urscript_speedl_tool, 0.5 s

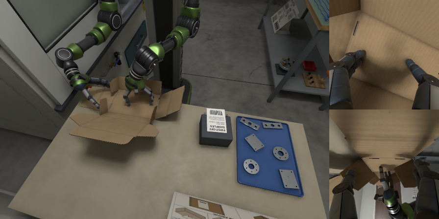R -334 621 540, 73 67 -14, 12 8 99, 126, tips 0 -75 146, 12 74 147, -12 73 147. L -152 652 510, 5 98 -22, -99 2 -13, 97, tips 0 58 146, 12 -54 148, -12 -59 146. Base. Camera 1472, -4 82 58, 100 4 0

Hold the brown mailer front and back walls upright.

speedl(in_tool([0.031, -0.024, 0.015, -0.22, -0.02, -0.02]), a=5) # right
rq_move(0) # right
set_thumb([0.000, -0.048, -0.033]) # right
set_index([0.000, 0.049, -0.031]) # right
set_middle([0.000, 0.049, -0.032]) # right
speedl(in_tool([0.000, 0.000, 0.000, 0.00, 0.00, 0.00]), a=5) # left
rq_move(58) # left
set_thumb([0.000, 0.005, 0.000]) # left
set_index([0.000, -0.002, -0.001]) # left
set_middle([0.000, -0.006, -0.001]) # left
set_base([0.000, 0.000, 0.000])
